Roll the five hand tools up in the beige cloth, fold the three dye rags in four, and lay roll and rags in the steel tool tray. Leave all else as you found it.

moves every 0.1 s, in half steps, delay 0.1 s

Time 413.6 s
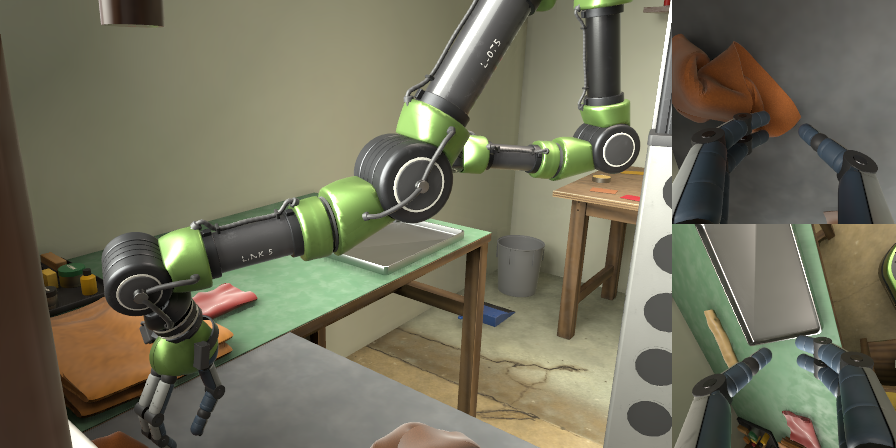C518 R530596571475587543545550425026t500478645i512521647m488521647e638556548 L448623410490599488566516573031t500525646i512476647m488476647e521544432

R502522501e498524499 L502522501e500524500
R503524499e498528499 L502524501e500528500
hold
hold
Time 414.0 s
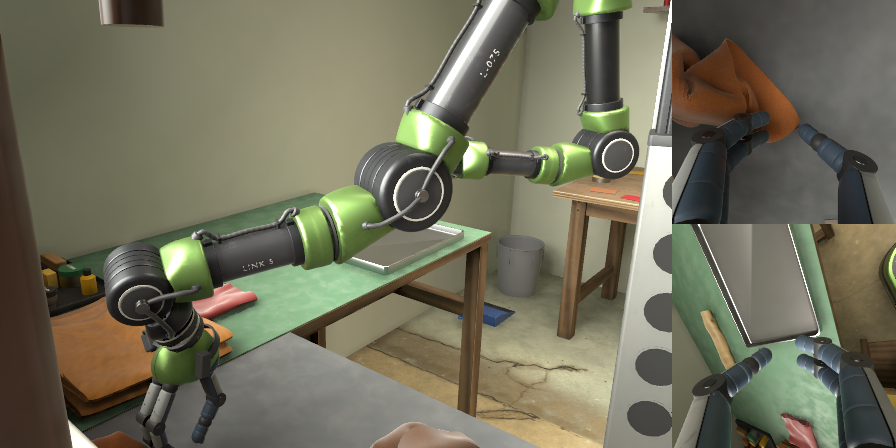C518 R530599571475587543545550425026t500478645i512521647m488521647e638559548 L448627410490599488566516573031t500525646i512476647m488476647e521547432

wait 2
R503500502
L503500499503500499500
L503502499505498496500
L503504499508496496500
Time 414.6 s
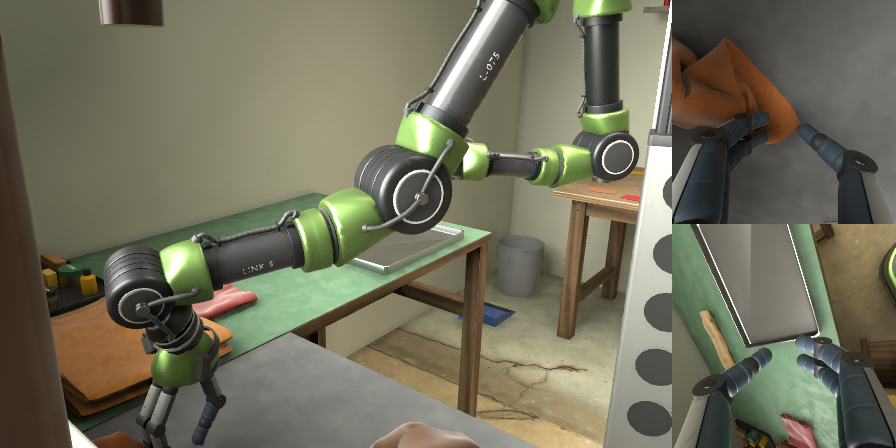C518 R530599572475587543545550425026t500478645i512521647m488521647e638560548 L448627410490599489566515573031t500525646i512476647m488476647e521548432

L500506500509496494500
L500506500510496492500
L500508500511496491500
L501508498511496491500
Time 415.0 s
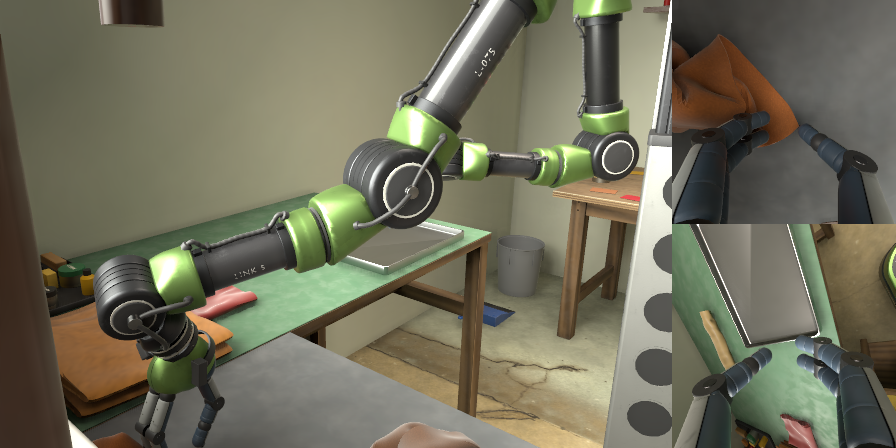C518 R530599572475587543545550425026t500478645i512521647m488521647e638560548 L448629410494600494565509575031t500525646i512476647m488476647e517546430

L501508498511496491500
L503506499510496492500
L503502499508498496500
L503500499505498496500
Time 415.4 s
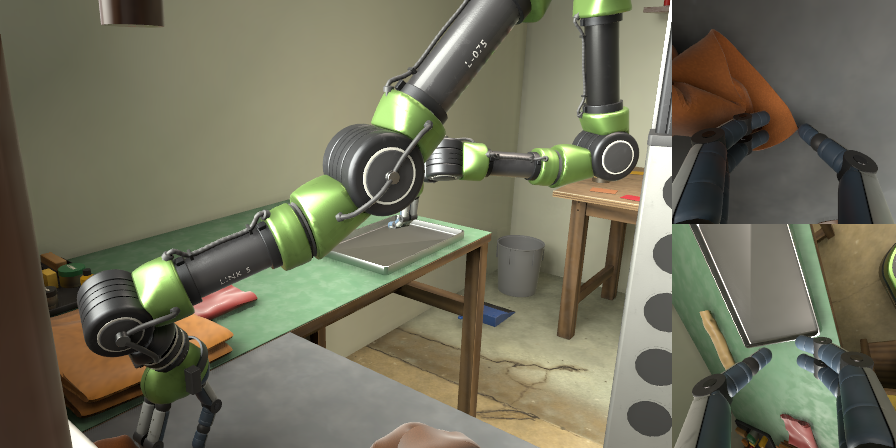C518 R530599572475587543545550425026t500478645i512521647m488521647e638560548 L448631410499600500564501577031t500525646i512476647m488476647e511540426

hold
L502498501
hold
hold
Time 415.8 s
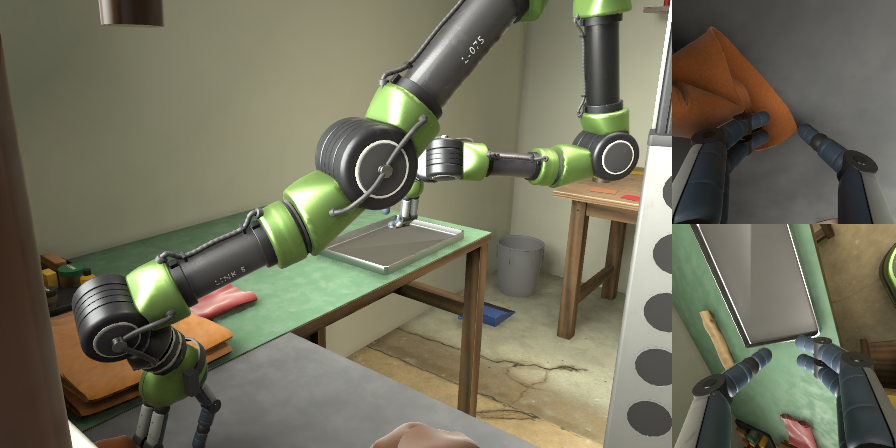C518 R530599572475587543545550425026t500478645i512521647m488521647e638560548 L448631410501600501563498578031t500525646i512476647m488476647e509538425

hold
L503500499
L503504499
L502506501
L503508502
L503510502
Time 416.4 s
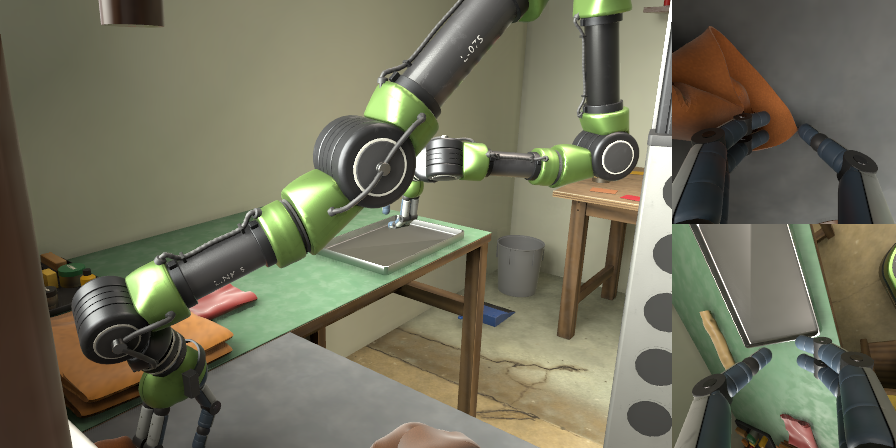C518 R530599572475587543545550425026t500478645i512521647m488521647e638560548 L448631410501600501563498578031t500525646i512477646m488477646e508537425

hold
hold
L505506503
Li500498501
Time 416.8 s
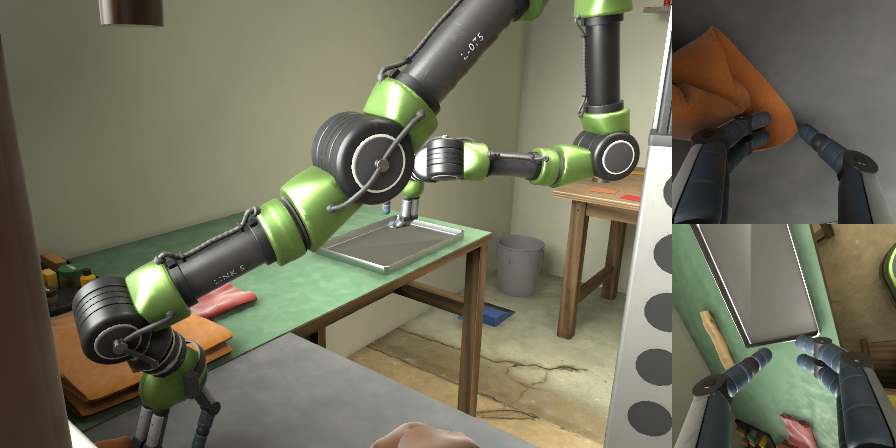C518 R531599572474587543544550425026t500478645i512521647m488521647e638560548 L447632410500600501563499578030t500525646i512478646m488477646e507536424

hold
Lm500498501
Li500497501
hold
Lm500498502
Lt500495499i500502501m500502501
Lt500495500i500503501m500504501
